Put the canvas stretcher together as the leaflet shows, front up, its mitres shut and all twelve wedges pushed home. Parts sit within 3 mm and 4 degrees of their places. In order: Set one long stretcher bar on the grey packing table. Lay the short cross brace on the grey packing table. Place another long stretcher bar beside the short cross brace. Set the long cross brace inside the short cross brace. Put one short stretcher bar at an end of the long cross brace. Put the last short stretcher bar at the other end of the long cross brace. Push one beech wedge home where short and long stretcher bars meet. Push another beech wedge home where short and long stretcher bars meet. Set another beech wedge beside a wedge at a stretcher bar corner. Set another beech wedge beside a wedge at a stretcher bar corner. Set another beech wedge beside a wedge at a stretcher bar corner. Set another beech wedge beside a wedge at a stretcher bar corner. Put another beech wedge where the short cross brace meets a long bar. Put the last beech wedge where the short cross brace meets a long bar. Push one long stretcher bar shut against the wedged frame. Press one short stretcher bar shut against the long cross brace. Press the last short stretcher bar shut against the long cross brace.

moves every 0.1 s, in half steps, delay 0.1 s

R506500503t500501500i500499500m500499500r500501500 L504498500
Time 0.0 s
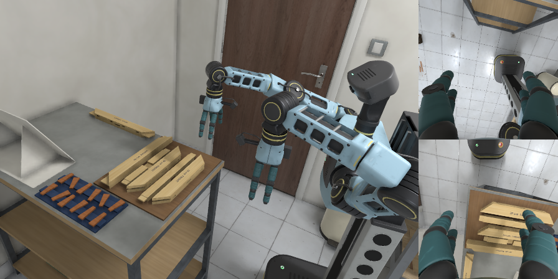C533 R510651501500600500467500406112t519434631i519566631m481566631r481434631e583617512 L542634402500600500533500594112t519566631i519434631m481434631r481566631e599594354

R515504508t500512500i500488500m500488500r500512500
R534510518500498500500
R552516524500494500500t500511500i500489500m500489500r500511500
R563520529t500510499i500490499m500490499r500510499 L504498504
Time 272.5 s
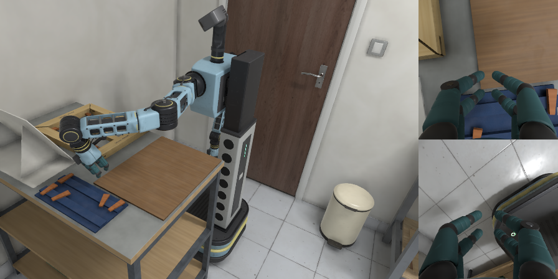C533 R530821671500600500543500410020t519482631i519518631m481518631r481482631e540692689 L411686463517594530586501448011t519514631i519486631m481486631r481514631e469631482

L558512390492412501500
L550512409494428499500
L532508443494454499500
hold
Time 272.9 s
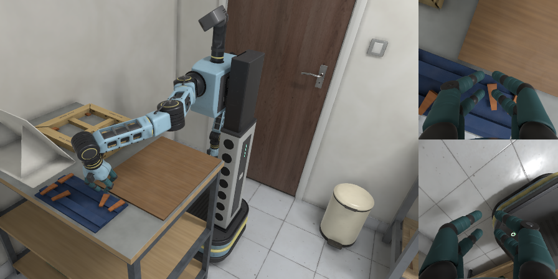C533 R530821671500600500543500410020t519482631i519518631m481518631r481482631e540692689 L419688448504595532599500489011t519514631i519486631m481486631r481514631e473631482

hold
hold
L500498502500500502500
hold
L500500502
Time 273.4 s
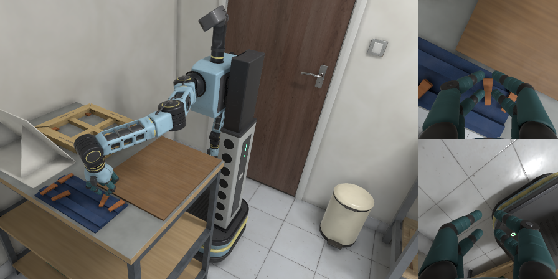C533 R530821671500600500543500410020t519482631i519518631m481518631r481482631e540692689 L419688447503595531600500491011t519514631i519486631m481486631r481514631e474631481

L500504502
L500510504
L500514504
L502516504
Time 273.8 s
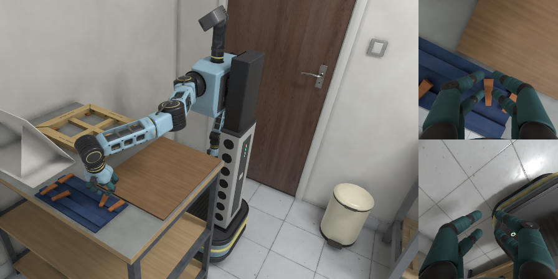C533 R530821671500600500543500410020t519482631i519518631m481518631r481482631e540692689 L419689447502595531600501491011t519514631i519486631m481486631r481514631e474631481

L502514502
L502512500
L502510500
L502510500
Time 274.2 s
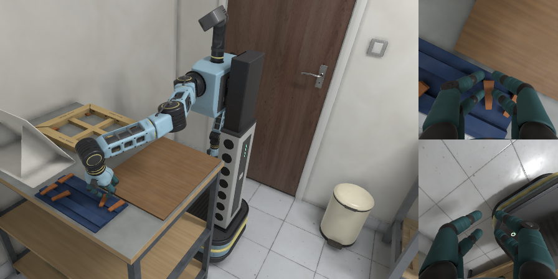C533 R530821671500600500543500410020t519482631i519518631m481518631r481482631e540692689 L419691447502595531600500491011t519514631i519486631m481486631r481514631e474632481

hold
hold
hold
hold
